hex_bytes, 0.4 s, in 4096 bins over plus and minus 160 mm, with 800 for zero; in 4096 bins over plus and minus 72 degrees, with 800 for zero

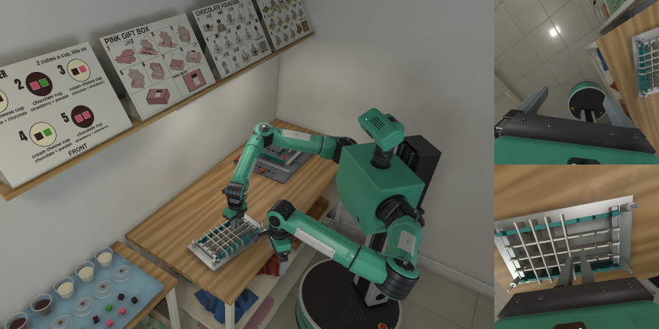R -29 1242 1222, 0 100 1, 71 0 71, 15. L 124 1010 842, 0 100 0, -25 0 97, 110. Base. Camera 1329, 1 59 81, 100 -2 0

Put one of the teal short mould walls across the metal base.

9F0C1E7627FD7FB7DCD157FE80E7FC800800800000800800800
